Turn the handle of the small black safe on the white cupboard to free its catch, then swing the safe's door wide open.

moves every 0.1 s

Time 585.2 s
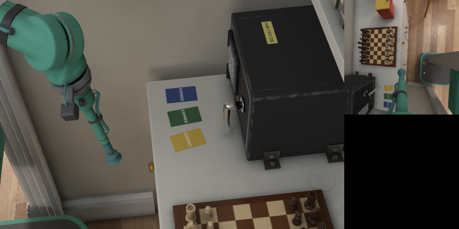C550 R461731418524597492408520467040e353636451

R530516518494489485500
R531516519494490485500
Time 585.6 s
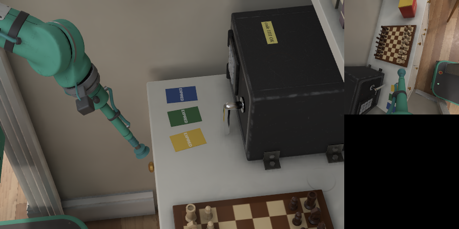C550 R474739427546588490420536451040e350638452

R530519520495490484500
R530520522495491484500
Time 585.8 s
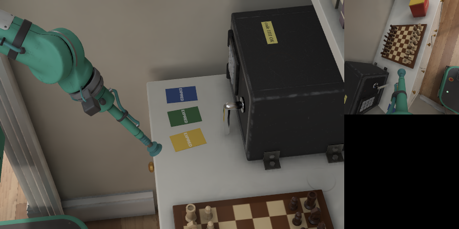C550 R480743432556582491429543444040e351639452

R530520523495491483500
R528520523495491483500
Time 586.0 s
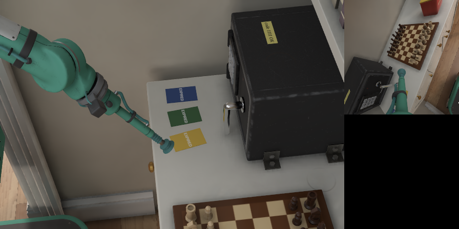C550 R487748437566574493438549438040e353640452

R526519522496492485500
R524520522497493485500
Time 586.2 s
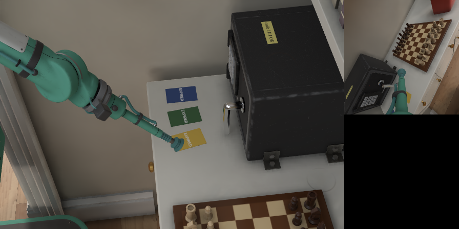C550 R491751441572569494445552435040e358642451

R523520523496494485500
R522521525496494485500
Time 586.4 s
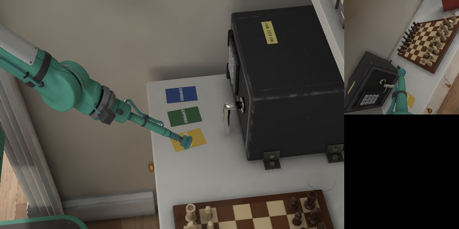C550 R497757447581558496456557430040e363645451

R521521523496494484500
R518521523496494484500
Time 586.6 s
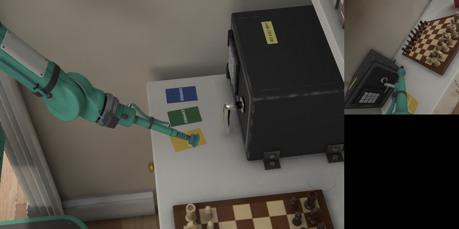C550 R501762452587549499466559427040e371649452

R517520523496494484500
R515521523495494484500
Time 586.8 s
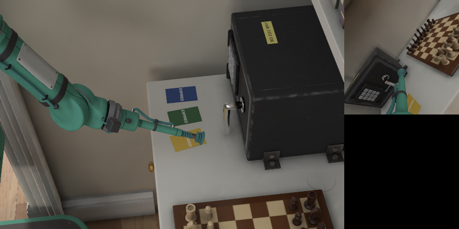C550 R504766456591541500473561425040e379655453

R513521523494494483500
R511520522494494483500
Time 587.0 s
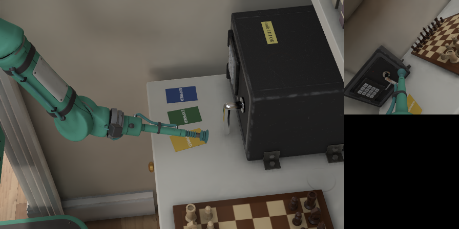C550 R507772462596527504486560421040e388663455

R509520522493495483500
R507520522492495483500
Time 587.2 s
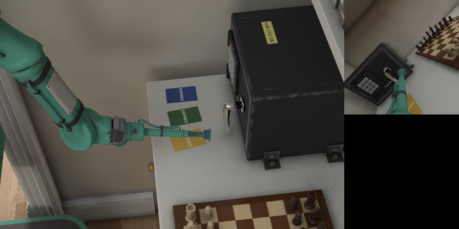C550 R509777467599515506496557418040e396673457

R505518519493496485500
R503513514494497488500
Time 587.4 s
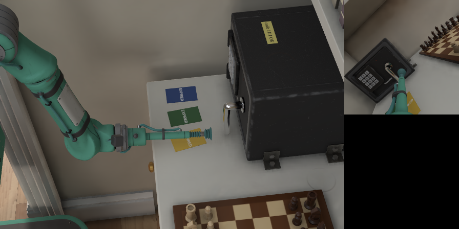C550 R510781471600505508504553415040e402684460

R501507509496498492500
R500502504498499496500
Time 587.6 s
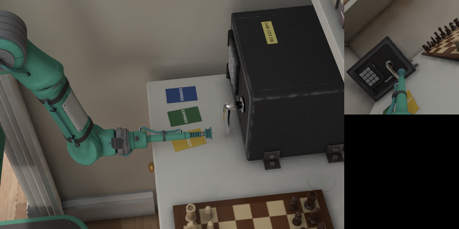C550 R510782472600500509508550414040e404690461

hold
hold
hold
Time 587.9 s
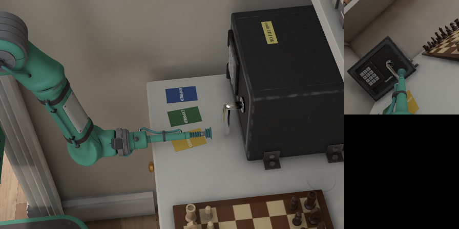C550 R510782472600500509508550414040e405690461

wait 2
R499498501
hold
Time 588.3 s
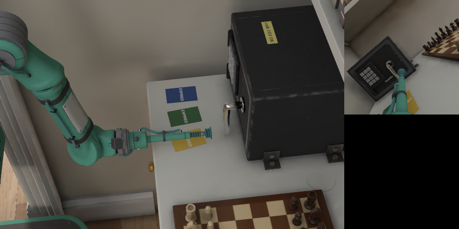C550 R510782472600500509508550414040e405690461

hold
hold
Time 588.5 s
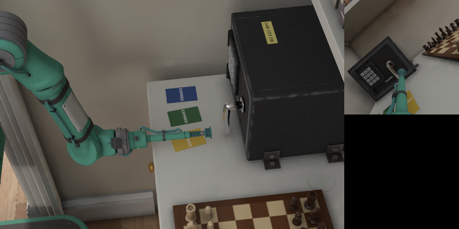C550 R510782472600500509508550414040e405690461

R511501502
R524502504500499500500
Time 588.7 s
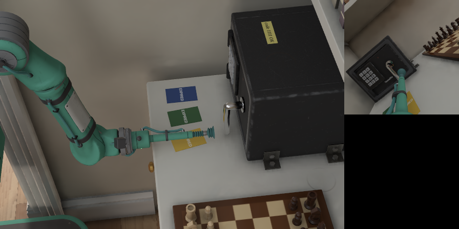C550 R513782473600500510508550414040e405691461

R531502505
R532503504
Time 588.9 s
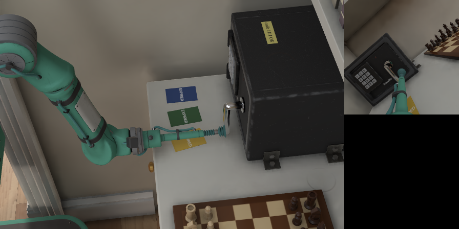C550 R520783474599500510509550414040e409693461

R530502504
R524500505
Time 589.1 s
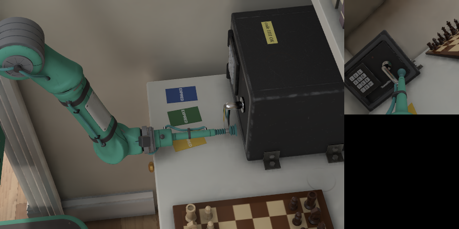C550 R527784475599500510509550414040e412695462

R515499508
R508499512
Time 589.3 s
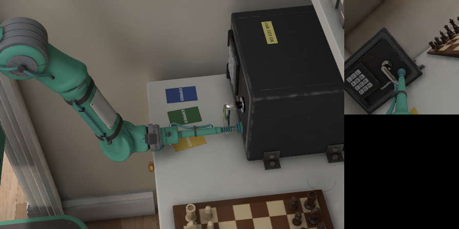C550 R529784477599500510509550414040e413696463

R503499516
R500498518
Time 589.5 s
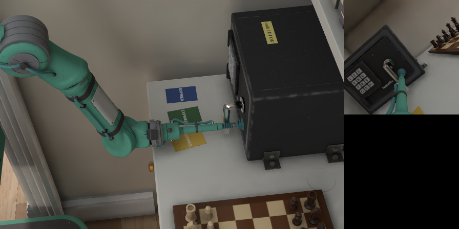C550 R530784480600500509508550414040e414696465

R499498521
R498496528
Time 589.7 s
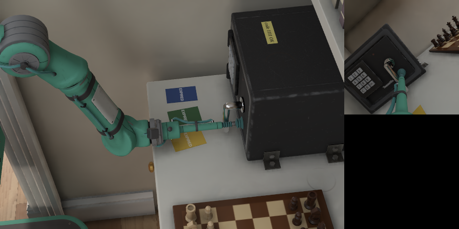C550 R530784482599500510509551414040e414697465

R498492531
R499488531
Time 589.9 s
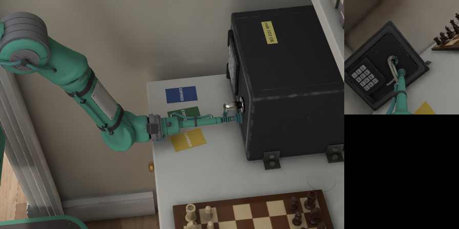C550 R529784485599500511509551414040e413696467

R499484528
R499481526
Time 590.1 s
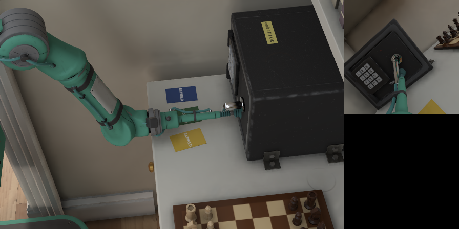C550 R529782489599501511510551414040e412695469

R500477524
R501473521
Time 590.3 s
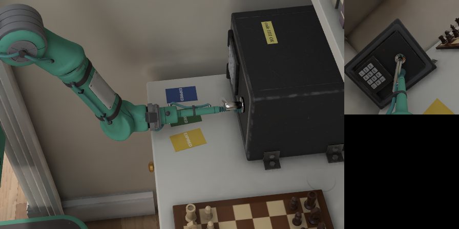C550 R529780492599501512510551414040e411694470

R502470517
R502467515
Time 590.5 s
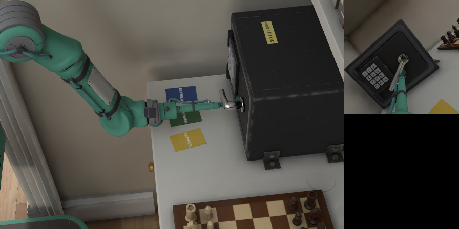C550 R528778494599501511510551414040e410692471

R503466512
R503466509
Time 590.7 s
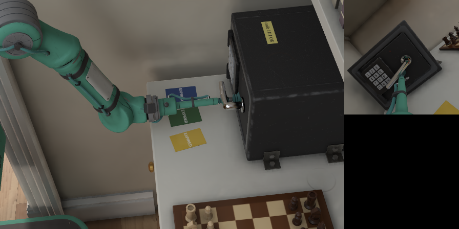C550 R528775495599500511510550414040e409690472

R503468506
R503470504
